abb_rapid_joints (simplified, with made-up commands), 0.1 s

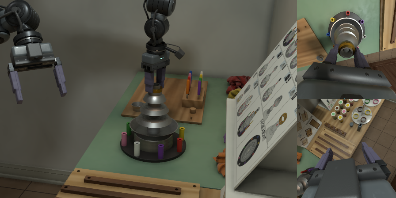R joints -18 58 -22 143 22 -88 61, 370 -335 1197, 56 -32 -77, -50 -87 0, 94. L joints 90 26 -125 105 -56 -8 -22, 410 144 1071, -1 0 -100, -14 -99 0, 50. Torso joints 771. Camera 1033 -952 1561, -47 79 -39, 86 52 2
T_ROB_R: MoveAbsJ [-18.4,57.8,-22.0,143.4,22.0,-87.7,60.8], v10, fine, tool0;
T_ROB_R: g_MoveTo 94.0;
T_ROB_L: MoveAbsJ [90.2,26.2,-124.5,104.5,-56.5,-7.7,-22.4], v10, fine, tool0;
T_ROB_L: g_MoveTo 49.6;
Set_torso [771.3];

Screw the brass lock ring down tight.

T_ROB_R: MoveAbsJ [-18.4,57.7,-21.7,143.5,22.3,-87.9,60.4], v20, fine, tool0;
T_ROB_L: MoveAbsJ [91.0,25.8,-125.5,104.6,-55.6,-7.4,-48.9], v40, fine, tool0;
T_ROB_L: g_MoveTo 41.6;
Set_torso [770.2];
